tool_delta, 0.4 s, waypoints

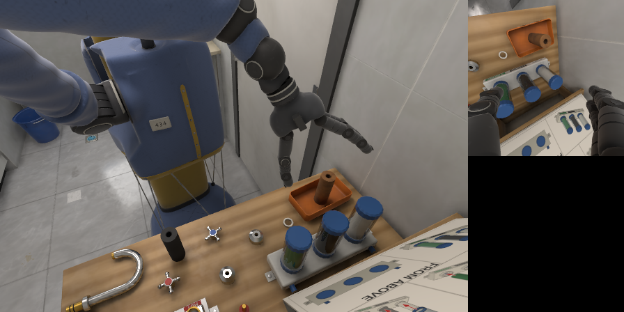R 185 429 395, 52 82 -22, 85 -51 13, 152, tips 0 -92 176, 15 91 178, -15 91 178. Base. Camera 1530, -3 71 70, 100 4 0

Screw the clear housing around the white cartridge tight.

done
